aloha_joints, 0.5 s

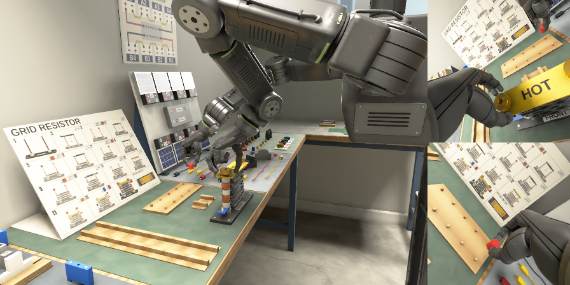R joints 92 35 -116 97 47 -46 75, 582 -111 91, 2 0 -100, 98 21 2, 4, tips 13 27 104, 13 52 105, 5 37 56, -8 33 51, -18 33 46. L joints 114 11 -129 131 57 -76 141, 401 43 135, 0 0 -100, -97 -24 0, 40, tips 13 -13 104, 20 -65 105, 5 -66 105, -8 -34 56, -18 -33 50. Torso joints 739. Base. Camera 133 766 378, 38 -90 -22, -92 -38 -2
[1.992, 0.185, -2.260, 2.279, 0.998, -1.319, 2.466, 0.50, 0.013, -0.013, 0.104, 0.020, -0.065, 0.105, 0.005, -0.066, 0.105, -0.008, -0.034, 0.056, -0.018, -0.033, 0.050, 1.604, 0.606, -2.032, 1.698, 0.822, -0.809, 1.302, 0.05, 0.013, 0.027, 0.104, 0.013, 0.052, 0.105, 0.005, 0.037, 0.056, -0.008, 0.033, 0.051, -0.018, 0.033, 0.046, 0.739, 0.000, 0.000, 0.000]

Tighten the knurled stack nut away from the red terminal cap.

[1.992, 0.185, -2.260, 2.278, 0.999, -1.318, 2.465, 0.50, 0.013, -0.013, 0.104, 0.021, -0.066, 0.105, 0.005, -0.066, 0.105, -0.008, -0.034, 0.056, -0.018, -0.033, 0.050, 1.815, 0.978, -2.109, 2.183, 0.889, -0.792, 1.050, 0.00, 0.014, 0.039, 0.100, 0.015, 0.039, 0.101, 0.005, 0.038, 0.053, -0.008, 0.034, 0.048, -0.018, 0.034, 0.044, 0.739, 0.000, 0.000, -0.001]
